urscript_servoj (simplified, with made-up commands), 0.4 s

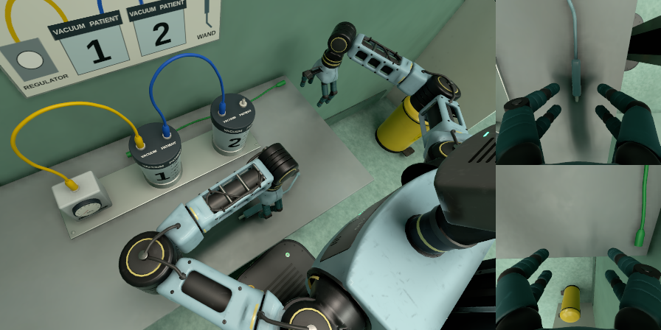R joints 64 65 -59 91 79 -97 33, 495 -384 112, 0 0 -100, 99 -17 0, 82, tips 18 -49 131, 19 49 131, -19 50 131, -19 -50 131. L joints 77 30 -85 126 80 -95 85, 319 40 98, -1 0 -100, -98 18 0, 52, tips 18 34 131, 19 -34 131, -19 -34 131, -19 34 131. Torso joints 641. Base. Camera 196 325 831, 27 -40 -88, -66 -74 13
right: servoj([1.1238, 1.1288, -1.0372, 1.5914, 1.3835, -1.6923, 0.5712])
right: rq_move(67)
right: set_thumb([0.018, -0.049, 0.131])
right: set_index([0.019, 0.049, 0.131])
right: set_middle([-0.019, 0.050, 0.131])
right: set_ring([-0.019, -0.050, 0.131])
left: servoj([1.3412, 0.5271, -1.4780, 2.2025, 1.3978, -1.6608, 1.4784])
left: rq_move(136)
left: set_thumb([0.018, 0.034, 0.131])
left: set_index([0.019, -0.034, 0.131])
left: set_middle([-0.019, -0.034, 0.131])
left: set_ring([-0.019, 0.034, 0.131])
set_torso([0.641])
set_base([0.000, 0.000, 0.0000])

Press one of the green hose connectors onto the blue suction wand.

right: servoj([1.1249, 1.1286, -1.0371, 1.5968, 1.3832, -1.6947, 0.5764])
left: servoj([1.3406, 0.5331, -1.4774, 2.2086, 1.3969, -1.6596, 1.4781])
left: rq_move(137)
left: set_index([0.019, -0.035, 0.131])
left: set_middle([-0.019, -0.035, 0.131])
left: set_ring([-0.019, 0.035, 0.131])
set_base([0.003, -0.022, 0.0161])
